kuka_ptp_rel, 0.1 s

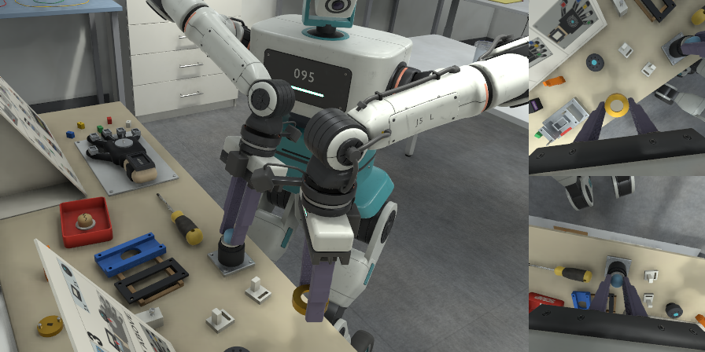R joints 124 -2 -116 94 -70 69 -72, 438 36 69, 24 -9 -97, 38 93 0, 27. L joints 126 32 -132 82 124 -77 161, 529 242 104, 0 0 -100, -80 -60 0, 53. Torso joints 245. Base. Camera 1018 432 616, -74 -43 -52, -54 84 7

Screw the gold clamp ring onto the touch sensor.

R: PTP_REL {A1 -0.17, A2 -0.34, A3 0.07, A4 -0.58, A5 0.07, A6 0.15, A7 -0.17}
R: GRIP(23.0)
L: GRIP(43.4)
